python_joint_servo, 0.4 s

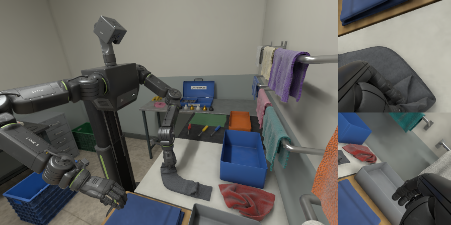R joints 73 109 -112 114 -25 6 99, 358 -463 1002, 25 7 -97, 93 25 26, 60, tips 12 3 104, 17 76 105, 3 76 105, -11 77 102, -24 77 91. L joints 59 0 -104 76 58 -63 28, 376 -96 846, -25 40 -88, -47 75 47, 0, tips 10 -31 105, 19 -41 105, 3 -44 106, -11 -39 103, -24 -40 92. Torso joints 857. Base. Camera 701 -718 1447, -38 84 -38, 92 38 -9
right.servo_j([1.276, 1.908, -1.956, 1.983, -0.433, 0.109, 1.720])
right.gripper.move(0.060)
right.move_thumb(0.012, 0.003, 0.104)
right.move_index(0.017, 0.076, 0.105)
right.move_middle(0.003, 0.076, 0.105)
right.move_ring(-0.011, 0.077, 0.102)
right.move_little(-0.024, 0.077, 0.091)
left.servo_j([1.038, 0.001, -1.812, 1.324, 1.006, -1.102, 0.494])
left.gripper.move(0.000)
left.move_thumb(0.010, -0.031, 0.105)
left.move_index(0.019, -0.041, 0.105)
left.move_middle(0.003, -0.044, 0.106)
left.move_ring(-0.011, -0.039, 0.103)
left.move_little(-0.024, -0.040, 0.092)
torso.move(0.857)
base.move(0.000, 0.000, 0.000)

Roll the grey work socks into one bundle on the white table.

right.servo_j([1.275, 1.908, -1.955, 1.984, -0.433, 0.109, 1.720])
right.move_index(0.017, 0.075, 0.105)
right.move_ring(-0.011, 0.076, 0.102)
right.move_little(-0.023, 0.077, 0.091)
left.servo_j([0.967, -0.057, -1.754, 1.185, 0.976, -1.101, 0.407])
left.move_thumb(0.014, -0.053, 0.096)
left.move_index(0.016, -0.030, 0.101)
left.move_middle(0.004, -0.037, 0.102)
left.move_ring(-0.010, -0.039, 0.102)
left.move_little(-0.023, -0.040, 0.092)
